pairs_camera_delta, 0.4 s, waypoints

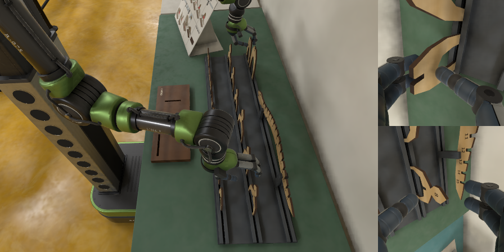R 158 137 687, 69 43 58, 72 -41 -55, 57, tips 0 -38 145, 12 37 146, -12 37 146. L 276 -393 1154, 56 49 67, -83 33 45, 18, tips 0 2 142, 12 -33 147, -12 -33 147. Base. Camera 810, -7 -59 -80

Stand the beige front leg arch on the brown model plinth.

R: position x=+0 y=+0 z=+0 grip=+1 thumb thumb_x=+0 thumb_y=+0 thumb_z=+0 index index_x=+0 index_y=+0 index_z=+0 middle middle_x=+0 middle_y=+0 middle_z=+0 | L: position x=+0 y=+0 z=+0 grip=-18 thumb thumb_x=+0 thumb_y=-12 thumb_z=-9 index index_x=+0 index_y=+8 index_z=+2 middle middle_x=+0 middle_y=+8 middle_z=+2 | base forward=+0 left=+0 turn_left=+0.0
